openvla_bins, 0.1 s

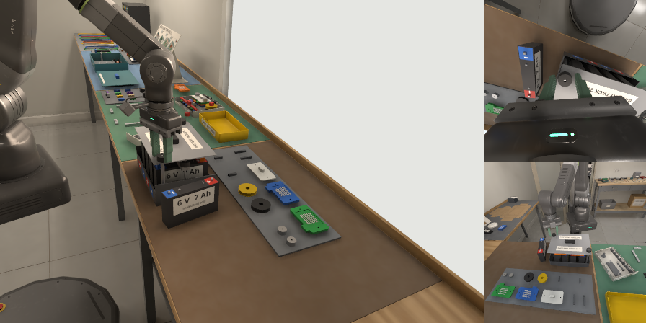R -210 -18 898, -7 88 48, -76 -36 54, 37. Base. Camera 1433, 8 -87 -48

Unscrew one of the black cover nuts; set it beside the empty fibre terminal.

128 128 128 124 169 150 86 128 128 128
